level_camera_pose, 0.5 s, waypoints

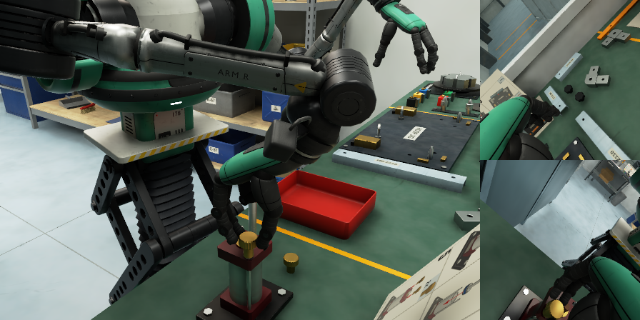R 4 287 425, 0 100 0, -85 0 53, 22, tips 14 27 125, 24 64 125, 6 64 126, -10 43 56, -22 41 51. L 363 177 934, 1 100 0, -66 1 75, 96, tips 15 12 123, 21 -106 124, 4 -106 125, -12 -107 122, -28 -104 102. Base. Camera 435, -1 40 92, 100 2 0
R501572356500600500415500553022t500500500i500500500m500500500r500500500l500500500 L591544484501600500434501575096t500500500i500500500m500500500r500500500l500500500 B500500500

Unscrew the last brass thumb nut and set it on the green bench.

R501572356500600500507500600032t501496500i500505500m500506499r500497508l500498505
